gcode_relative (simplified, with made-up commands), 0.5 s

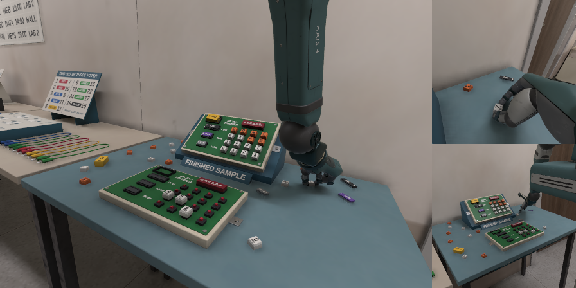R 672 -205 15, 48 29 -83, 53 -85 1, 8, tips 15 29 124, 16 60 125, 6 44 72. Base. Camera 63 -249 272, 82 50 -29, 53 -85 5

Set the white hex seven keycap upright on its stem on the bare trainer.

G91 G1 X3.2 Y3.2 Z1.8 A-21.0 B27.1 C34.5 S18.2
M100 (thumb) -0.1 -2.2 0.1
M100 (index) -0.9 7.5 -0.1
M100 (middle) 0.0 0.1 1.2
